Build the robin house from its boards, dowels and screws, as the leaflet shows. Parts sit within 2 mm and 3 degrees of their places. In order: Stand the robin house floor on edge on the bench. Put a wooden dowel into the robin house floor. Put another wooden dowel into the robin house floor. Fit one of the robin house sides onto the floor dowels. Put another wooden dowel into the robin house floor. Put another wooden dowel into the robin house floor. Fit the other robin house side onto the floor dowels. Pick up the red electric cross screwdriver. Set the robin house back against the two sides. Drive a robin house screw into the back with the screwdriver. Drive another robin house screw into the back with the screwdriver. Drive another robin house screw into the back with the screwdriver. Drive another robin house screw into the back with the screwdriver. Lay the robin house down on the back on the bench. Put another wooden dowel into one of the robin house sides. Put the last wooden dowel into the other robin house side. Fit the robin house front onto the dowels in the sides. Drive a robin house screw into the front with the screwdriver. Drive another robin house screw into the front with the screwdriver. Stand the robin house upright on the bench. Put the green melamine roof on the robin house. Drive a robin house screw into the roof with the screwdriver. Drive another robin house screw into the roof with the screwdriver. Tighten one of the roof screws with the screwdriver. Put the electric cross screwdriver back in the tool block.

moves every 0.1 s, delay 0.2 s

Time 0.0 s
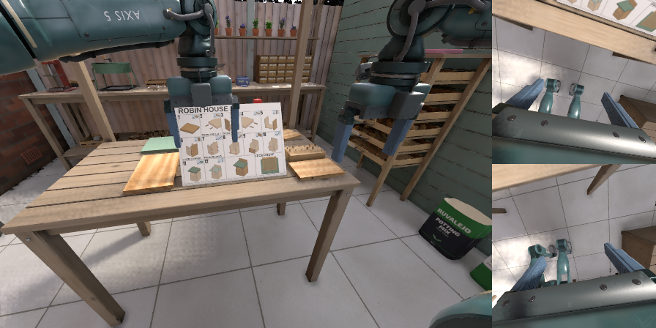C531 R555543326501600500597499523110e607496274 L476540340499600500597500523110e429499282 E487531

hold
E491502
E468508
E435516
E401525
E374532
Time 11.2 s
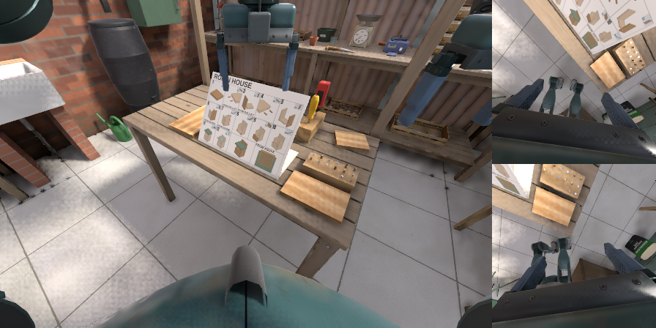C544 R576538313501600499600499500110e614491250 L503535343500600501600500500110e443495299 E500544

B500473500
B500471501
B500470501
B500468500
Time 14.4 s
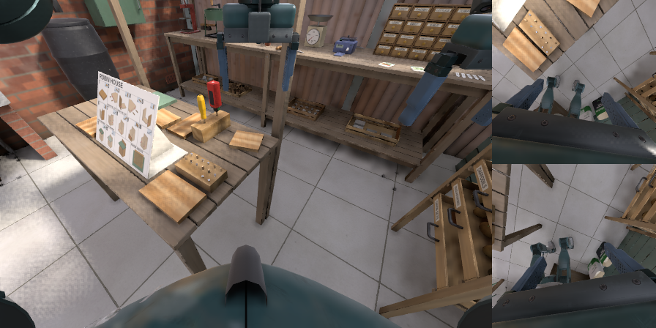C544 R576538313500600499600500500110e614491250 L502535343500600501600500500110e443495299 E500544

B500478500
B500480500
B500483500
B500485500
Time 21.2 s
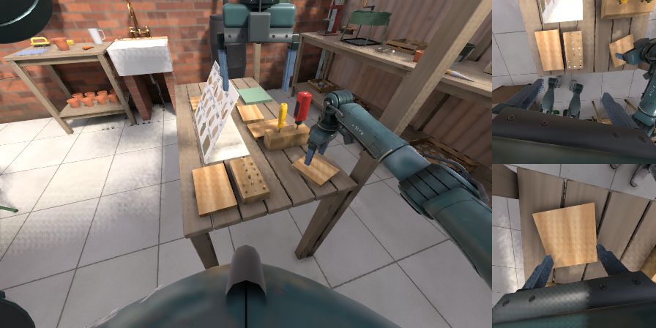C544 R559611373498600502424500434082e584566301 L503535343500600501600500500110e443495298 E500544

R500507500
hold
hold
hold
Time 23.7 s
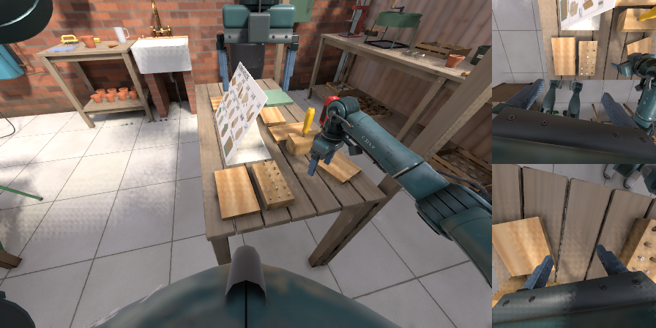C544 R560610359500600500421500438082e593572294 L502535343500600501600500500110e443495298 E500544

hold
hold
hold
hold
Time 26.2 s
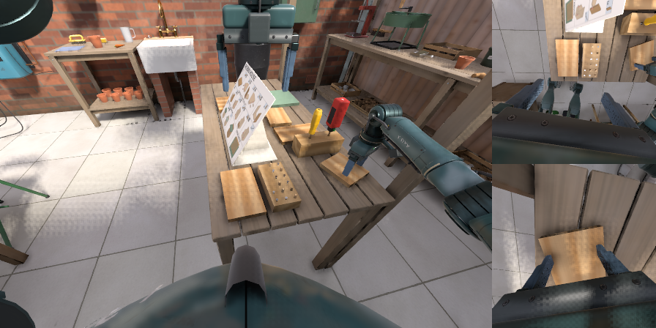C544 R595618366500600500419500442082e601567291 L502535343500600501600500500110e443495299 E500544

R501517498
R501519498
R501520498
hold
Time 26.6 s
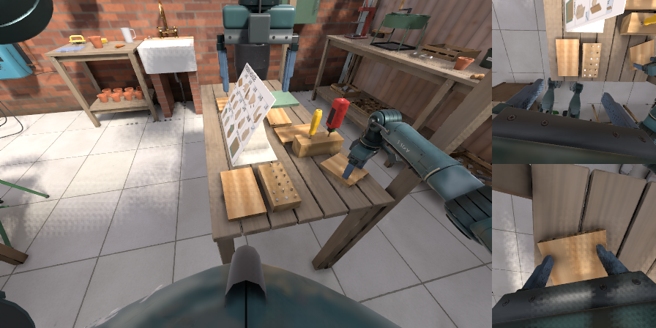C544 R596620366500600501418501442082e602568291 L503535344500600501600500500110e444495299 E500544

hold
R500521497499501500500
R497521496500502500500
R492521492500504500500
R485521486499507500500
R481521480499509499500
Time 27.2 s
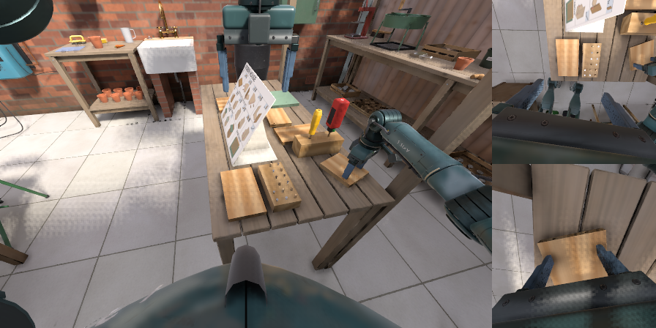C544 R596620366500600502418501443082e602568290 L503535344500600501600500500110e444495299 E500544

R480521477499510500500
R477521474499510500500
R474521472498510499500
R473521472498510499500
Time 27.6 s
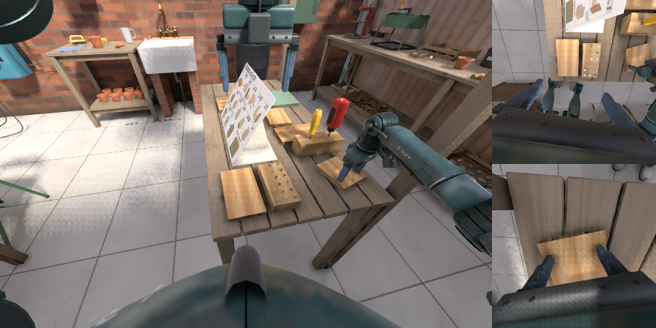C544 R589620360500600503412501452081e605571285 L503535344500600501600500500110e443495299 E500544

R474521473498510499500
R475521473498509499500
R477521475498508499500
R481521479498506499500
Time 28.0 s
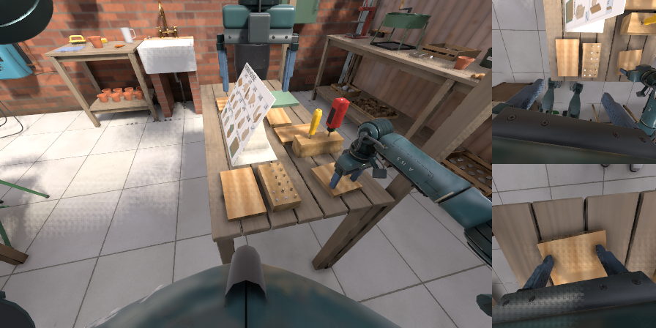C544 R580620351500600503406501465081e608574280 L503535344500600501600500500110e443495299 E500544

R486521483498504499500
R491521487
R494521491497501499500
hold
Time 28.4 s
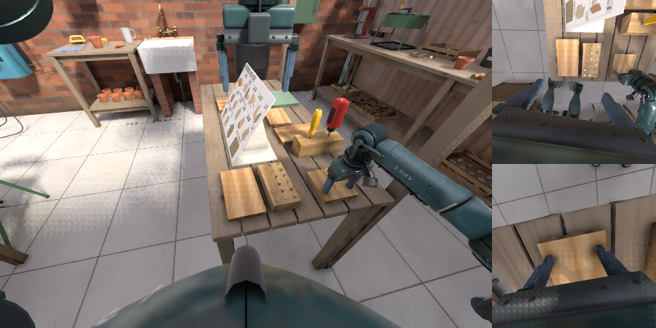C544 R573620344500600503403500475081e609576277 L503535344500600501600500500110e443495299 E500544

hold
R498513497499500500500
R499505500500500500500
R500501501
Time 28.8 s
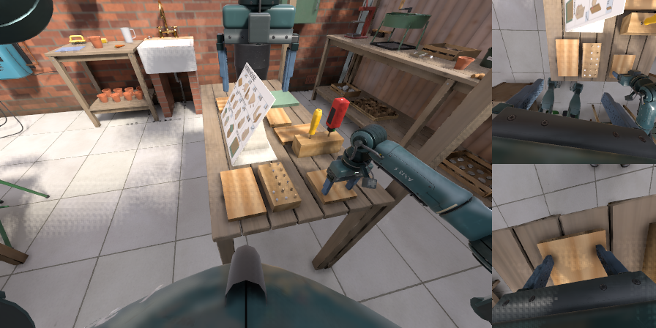C544 R573620344500600503403500475081e609577277 L503535343500600501600500500110e443495299 E500544

R499496501
R499490501
R499485503500501500478
R497485514499502500500
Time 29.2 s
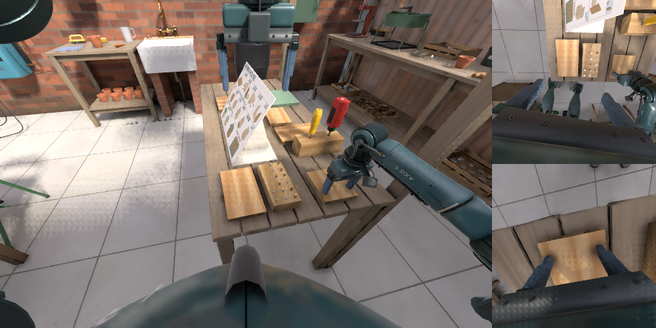C544 R572619343500600503403500475082e609576276 L502535343500600501600500500110e443495299 E500544

R494490525498502500500
R494500524498502500500
R496509516
R499512507
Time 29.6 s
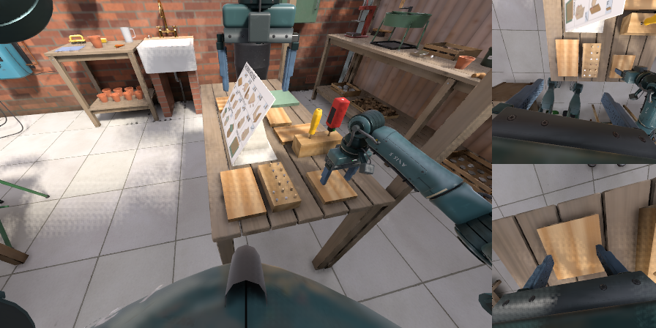C544 R571614350500600501403500478076e605574282 L503535343500600501600500500110e443495299 E500544

R500509503500500500500
hold
hold
hold
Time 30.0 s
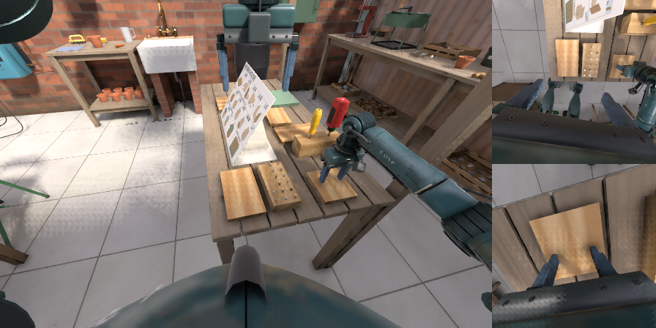C544 R570618353500600500402500479060e601575286 L503535343500600501600500500110e443495299 E500544

R500504500
R500509500
R499513499
R500514499500500499500
R500515499
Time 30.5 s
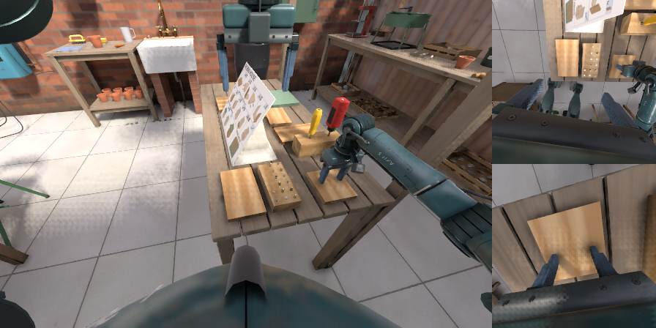C544 R570619353500600500402500479060e601575285 L502535343500600501600500500110e443495299 E500544

R500517499
R500519497
R501519493
R501520486
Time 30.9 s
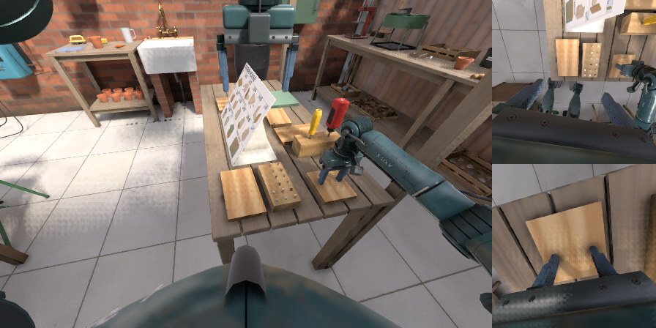C544 R570620354500600501402500479060e601576286 L503535344500600501600500500110e443495299 E500544

R502520476
R504520468
R505520466
R505520463
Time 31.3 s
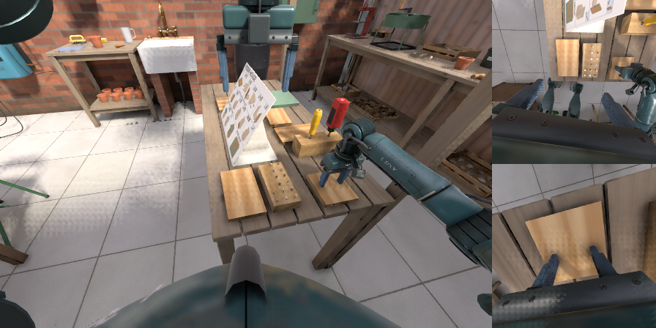C544 R570620350500600502402500478060e604576283 L503535344500600501600500500110e444495299 E500544

R505520463
R505520468
R504520475
R503520483
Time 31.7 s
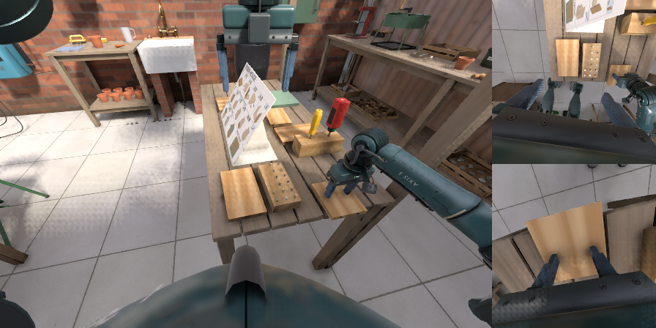C544 R572620338500600503402500479060e612576273 L503535344500600501600500500110e444495299 E500544

R502520488
hold
hold
R501511495498500499500
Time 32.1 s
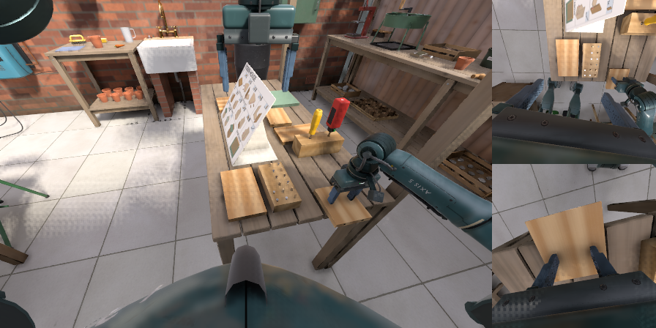C544 R572620334499600504402500479060e614575270 L503535343500600501600500500110e444495299 E500544

R500503498500500500500
R500497502502499500500
R500493502503497500490
R500487500506492501500
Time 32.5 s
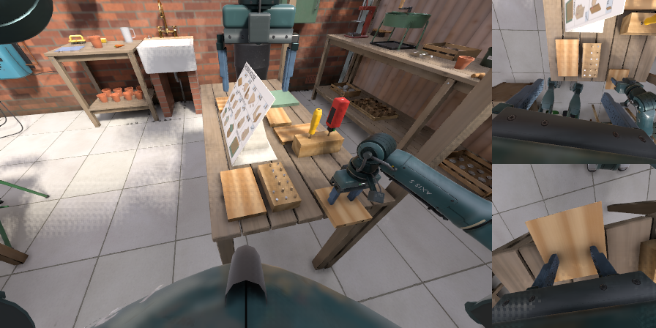C544 R572620333499600504402500479060e614575269 L502535343500600501600500500110e443495299 E500544

R500485499509486502500
R501486497513481502500
R500488496515477502500
R500489495516475501500
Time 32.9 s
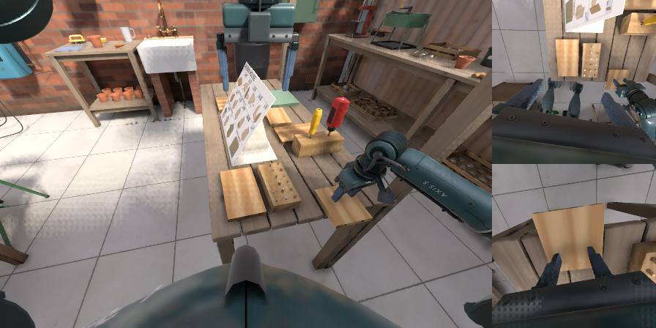C544 R572615333496599513407501464050e617572266 L503535343500600501600500500110e443495299 E500544

R501489495517474501500
R501492494517473500500
R501495492516473499500
R501500489516473498500
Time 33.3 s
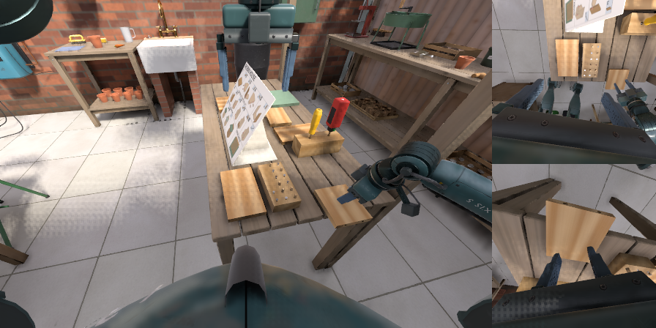C544 R572610331486593533425512435050e625564255 L502535343500600500600500500110e443495299 E500544

R501503487516472497500
R501505486516472497500
R501506485517473497500
R502507484519475496500
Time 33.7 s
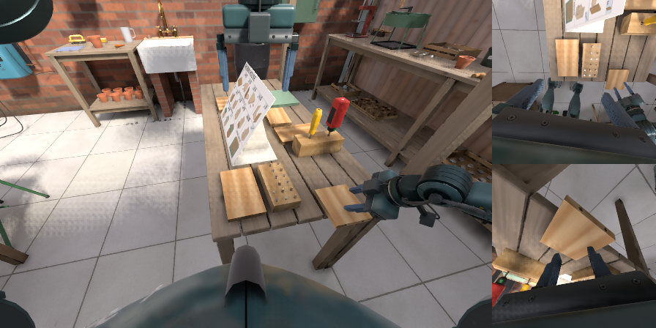C544 R572610325473585546457532416050e631549243 L502535343500600500600500500110e443495299 E500544

R502507484519477496500
R501506488516482497500
R501504492512489498500
R501503494511492498500
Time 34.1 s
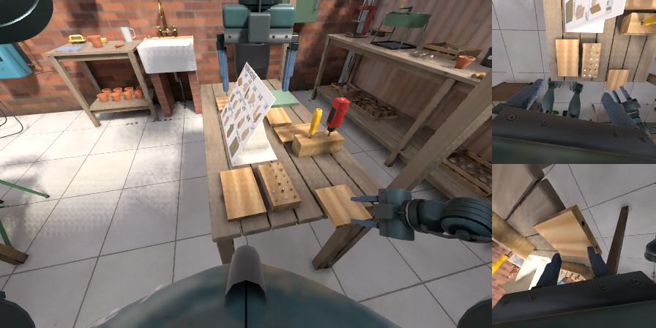C544 R573613318459573555489555417050e632532238 L502535343500600501600500500110e443495299 E500544

R501503493510493499500
R501504493509494499500
R502504495507496499500
R501503497505498500500
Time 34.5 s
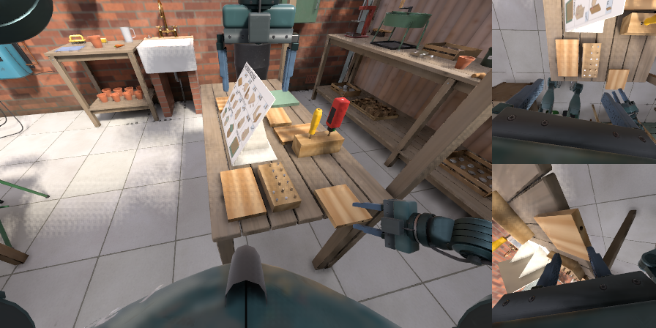C544 R574615316454565560499568426050e632530235 L502535343500600501600500500110e443495299 E500544

R500503498504499500500
R500503498504499499500
R500503498505499499500
R500503497505499500500
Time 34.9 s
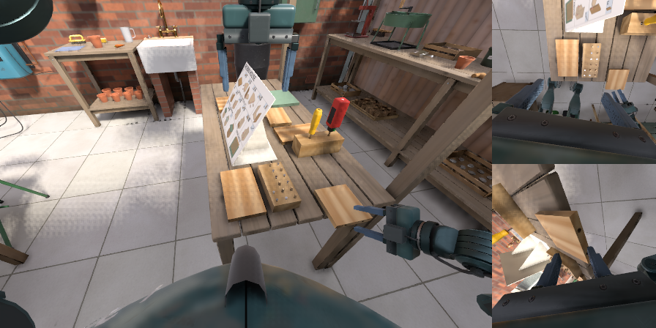C544 R574616315452560564502574432050e632535231 L502535343500600501600500500110e443495299 E500544

R500502498504499500500
R500502498504499500500
R500502498504499500500
R500502498505499500500
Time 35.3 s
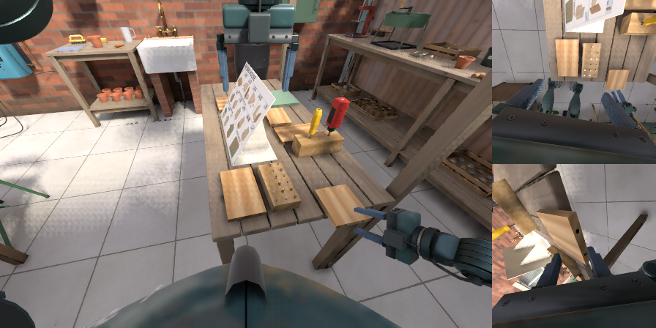C544 R574616314451556567504578438050e632539226 L502535343500600501600500500110e443495299 E500544

R500503498505499500500
R499502498505499500500
R497502497505498501500e500503499
R499502498506500501500e502496507
